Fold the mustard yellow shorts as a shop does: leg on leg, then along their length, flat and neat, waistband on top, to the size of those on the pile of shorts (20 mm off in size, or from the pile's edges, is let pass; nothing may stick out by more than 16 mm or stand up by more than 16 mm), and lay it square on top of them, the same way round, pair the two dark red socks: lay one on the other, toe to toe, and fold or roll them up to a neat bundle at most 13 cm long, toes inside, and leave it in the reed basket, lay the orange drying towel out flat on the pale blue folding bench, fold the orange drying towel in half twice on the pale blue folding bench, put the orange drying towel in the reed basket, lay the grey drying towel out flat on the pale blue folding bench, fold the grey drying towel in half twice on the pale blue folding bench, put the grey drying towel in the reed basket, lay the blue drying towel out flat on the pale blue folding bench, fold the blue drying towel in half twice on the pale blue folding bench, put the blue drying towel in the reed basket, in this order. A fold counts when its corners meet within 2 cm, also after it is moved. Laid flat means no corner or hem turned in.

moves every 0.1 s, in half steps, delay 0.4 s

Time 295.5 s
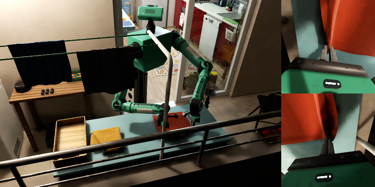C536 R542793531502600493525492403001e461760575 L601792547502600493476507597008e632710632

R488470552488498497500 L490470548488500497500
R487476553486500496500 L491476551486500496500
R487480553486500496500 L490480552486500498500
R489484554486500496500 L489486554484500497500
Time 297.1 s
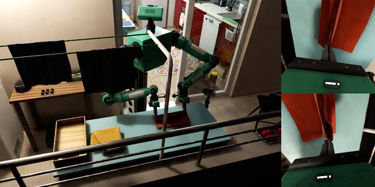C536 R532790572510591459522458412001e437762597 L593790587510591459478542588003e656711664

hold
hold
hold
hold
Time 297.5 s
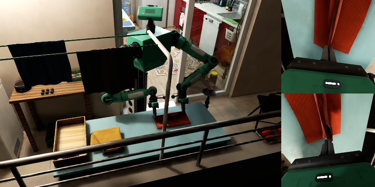C536 R532794575511590457522456413001e434762601 L592794590510590458478543588003e656715667

hold
R498500499 L500500500
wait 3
R499502506 L499502506
R501508513 L500508511498500499500
R503516519 L499514517
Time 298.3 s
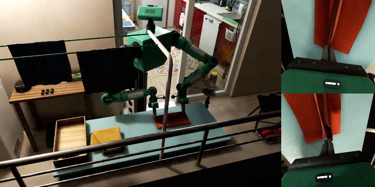C536 R532794574511590457522456413001e434762601 L592794590510590458478543588003e656715667

R504520521 L499518522
R503520523 L497518523
R502518525 L497518523498500499500
R499520526 L497518523
R500518524 L497518523
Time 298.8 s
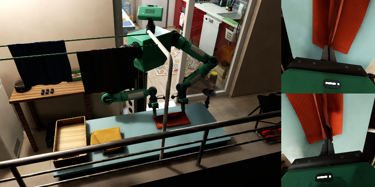C536 R532796576511590457522456413001e434762602 L592796591511590458478544587003e656716668

R498512519 L497512516
R497508512 L498506510
R498504505 L498502505
hold
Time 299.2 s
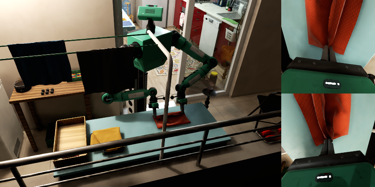C536 R532801581510590457522456413001e434763606 L592800596511590457479544587003e656719672

hold
hold
R500498500504500500512 L497498501505500502510
R500496500510500502525 L497496501509500504520
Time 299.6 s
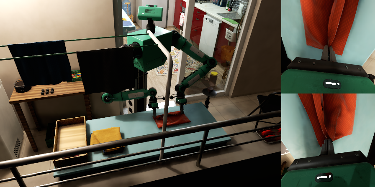C536 R532803584511590457522456413001e434763607 L591802598511590457479544587003e655721673

R501496498512500503500 L497496501509500504500e502482481
R500496500510500502500 L497496501510498502500e500484480
R500496500506500501500 L498496499508498501500
L499498502
hold
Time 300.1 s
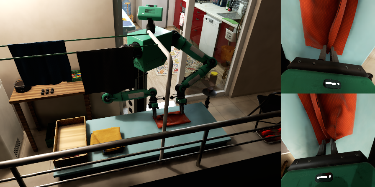C536 R533803584510592462523461411026e435764606 L591802598509592461478540589023e656719671

hold
hold
hold
hold
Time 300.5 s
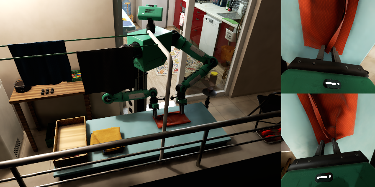C536 R533803584509593466523464409026e435763606 L591802598509593465477536590023e656718670

R498490504504502502500 L499492502502502501503
R498480504507502503504 L500484504508502501508
R498470504512500503500 L500476504514500502500
R499468502517500505519 L500474504518500504514
R503480497519500506500 L500484504518500504500
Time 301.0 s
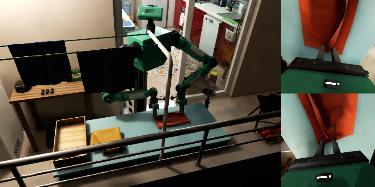C536 R533802584509594466523465409026e435763606 L591802598508594466477535591024e656718670

R506492492517500505521 L499496506520500504516
R506498487517500505500 L499500506519500506500
R507502484518500504513 L500502504517500505508
R506508485516500503500 L498508504514500504500
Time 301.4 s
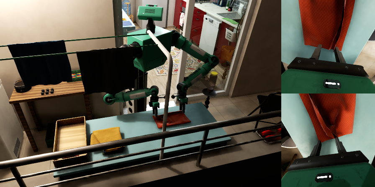C536 R533797584506597476523476406049e438765605 L591797599506597476477525594045e657713667

R504516491514500504500 L499514502512500503500
R502528496507500503500 L498522504508500501500
R498534499504500502500 L499526502504500500500
R497528501 L499520502
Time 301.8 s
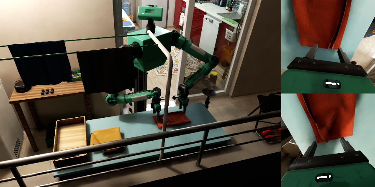C536 R534797581503599490524489403082e444766602 L591798600502599490476511596069e656711663

R499518502 L499510502
R499508502 L499504502500500500500
hold
hold
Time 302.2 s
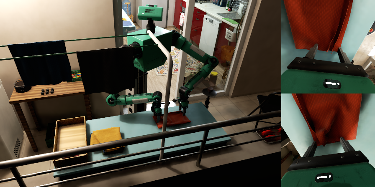C536 R535804579501600496524496403082e445766601 L591803600502600495476505597069e654714661

hold
L499500502
R499500502
L499502502
R499500502 L499502502
L499502502
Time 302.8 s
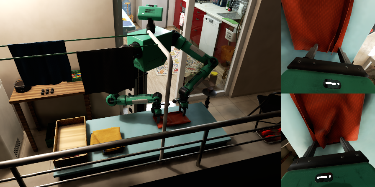C536 R535805579501600496524496403082e444766602 L591804600501600495476505597069e653714661

R499500502
L499500502
hold
hold
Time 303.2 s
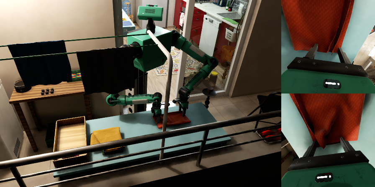C536 R535805579501600496524495403082e444766602 L591805600501600495476505597069e653714661

R500500500
L499500502
R498500504500500500490 L499502502500500500493
R499500508500500500490 L499502506
R498500510500500500490 L499500508498500499490
R498500510498500499492 L498500510
R497500512498500499490 L497502512498500499492
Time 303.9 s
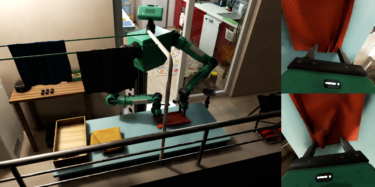C536 R535806579501600495524495403082e444766602 L591805600501600495476505597069e653715661

R497500512498500499490 L497502512
R496502514498500499490 L497502512496500500492
R496502514496500498490 L497502512
R496500514496500498490 L497502512496500498494
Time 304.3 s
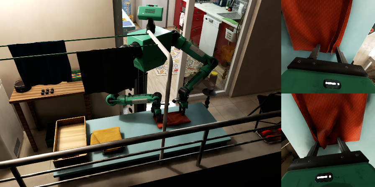C536 R534806581501600495524495403061e444766602 L591805601502600495476505597047e653715662

R497502512496500500490 L498502510
R498502510496500500490 L498502510496500498494
R496502509495500498494 L499502508
R496502509495500498490 L499502508496500500495
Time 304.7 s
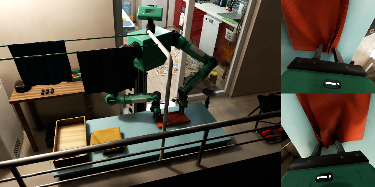C536 R534806584502600493524493403041e442766604 L590805603502600493476508597032e654715664

R496502509494500499500 L499502508494500499500
R499502508494500499497 L499502508495500498497
R499502508 L499502508
R497502507 L499502506498500499500
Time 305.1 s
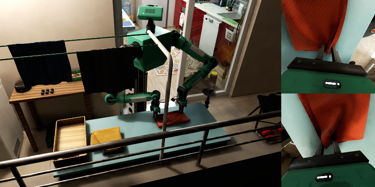C536 R533806586503599490524489403021e441766605 L590805605502599490476510597021e655716665

hold
hold
hold
R498494504504500500507 L500496504504498500507
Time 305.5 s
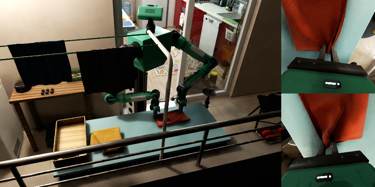C536 R533806587503599486524486404017e440766607 L589805606503599487476514596017e655716667

R498486505508498501512 L499486506508498501512
R498474505508498501500 L500476504510500502500
R498466505508500501503 L499468502510500502503
R498462504508500501500 L499464502508500501500
R498464504505500502500 L498468504506500501500
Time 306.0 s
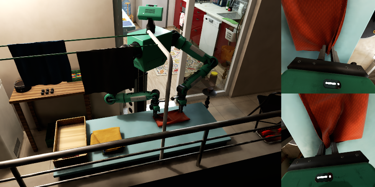C536 R533805587503599488524488404017e440766607 L590805606503599488476513596024e655716667

R498474504504500502500 L499474502
R499484502 L499484502502500501500
R499492502502500501500 L499492502
hold
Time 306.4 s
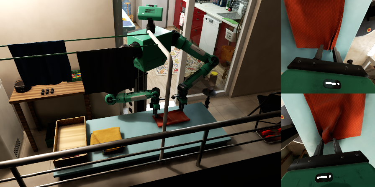C536 R533799588502600494525494403032e442766605 L589799607502600495476506597032e656712665

hold
hold
R504498495500500500494 L502500496500500500494
R508496488502500501478 L503502488502500501478
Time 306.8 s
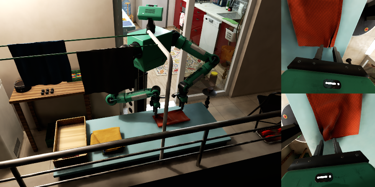C536 R532795589501600497525496403032e443766604 L589795607501600497476504597032e657711665

R512494483 L503504479504500502500
R515496481504500502490 L504508476504500502490
R516500479 L503514477
R514506482503502499500 L504520482502500501500
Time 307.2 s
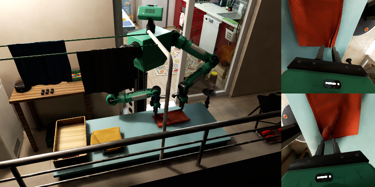C536 R533795588501600497524497403016e444767604 L590795606501600497476503597016e657710665

R511516490 L502522490
R506524496500500500500 L500522496
R498524505 L497516507
R489522515 L495510515
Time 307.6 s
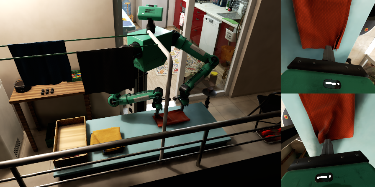C536 R536795583500600499524499403000e449767601 L591798601500600499476501597000e655711661

R486518522 L495506522
R485514524 L493504525
R484512526 L494502528
R485510524 L494502528e507498510
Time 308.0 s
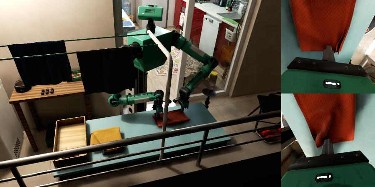C536 R537800583500600500524500403000e449767601 L591802601500600500476500597000e653714661

R487506518 L496502524
R492502512 L495500515
R497500507
R498500504
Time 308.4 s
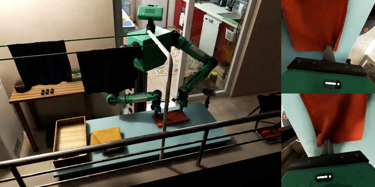C536 R534803588500600500524500403000e444767604 L590803606500600500476500597000e654715663

L499498502
hold
hold
R499500502 L499500502
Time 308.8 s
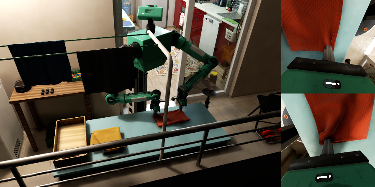C536 R533804590500600500524500403000e442767606 L589804608500600500476500597000e655715665

L499502502
R499502502 L499502502
L500502500
L500502500
R500500500 L499502502
R500502500 L499502502
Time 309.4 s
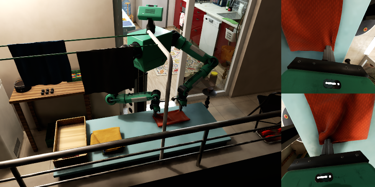C536 R533804590500600500524500403000e442767606 L589804609500600500476500597000e655715665

R499502502 L499502502
R499502502 L499504502
R497502501 L499502502
hold
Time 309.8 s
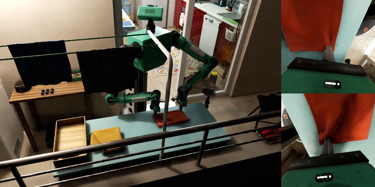C536 R533805590500600500524500403000e442767606 L589805609500600500476500597000e655715665

R499500502
hold
hold
hold
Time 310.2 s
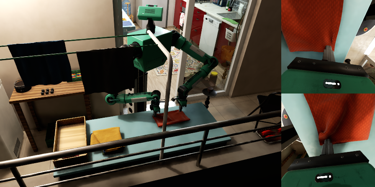C536 R532806590500600500524500403000e442767606 L589805609500600500476500597000e655715665

hold
R500500500
hold
R499502502
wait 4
R499492502 L499494502
R499484502500500500515 L499488502500500500513
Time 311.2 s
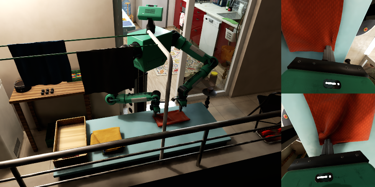C536 R533806590500600500524500403000e442767606 L589805609500600500476500597000e655715665

R497478501 L499482502
R496474505498498499531 L497478503498500499521
R496474509496498498500 L496476505496500498500
R492476512496500500508 L497478507496500498507
R492482512 L499482508496500500500
R496488509498500499500 L498488505
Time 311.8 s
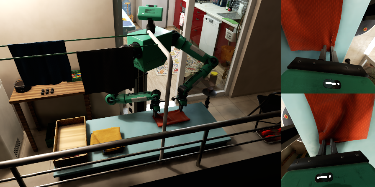C536 R532803590500600500524500403015e442767606 L589803609500600500476500597013e655714665

R498494505
hold
hold
L499498502
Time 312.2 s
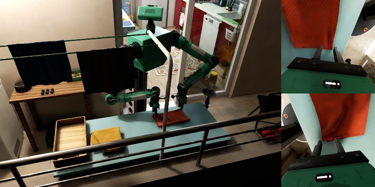C536 R531798592501600497525497403043e442766606 L589798610501600497476503597038e657713666

R499498502500500500489 L499498502500500500490
R499500508 L501500498
R499500517502500501469 L501502492503500499482
R499502522 L502504490
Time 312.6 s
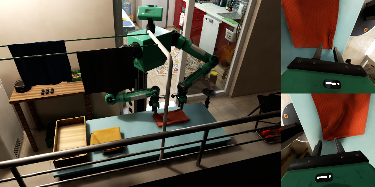C536 R531798592501600497525497403043e441766606 L588798610500600497476503597038e657712666

R499506522502502501487 L503508488504500502490
R498512519504502502500 L501512492
R498518514 L501512498503500499500
R498522510 L500514504
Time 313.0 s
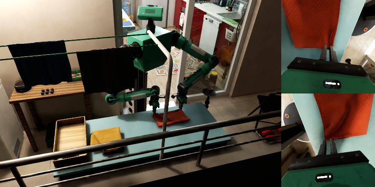C536 R531798595500600498525498403012e441767607 L589799608501600498476502597010e656712665

R498524505 L497516507500500500500
R498520504501500498500 L498512510
R499512502 L499506508
R499504502
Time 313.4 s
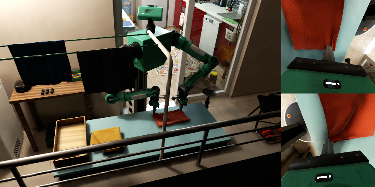C536 R531801598499600500524500403000e441767609 L589801607500600500476500597000e655713664

L499500502
L499500502
hold
hold
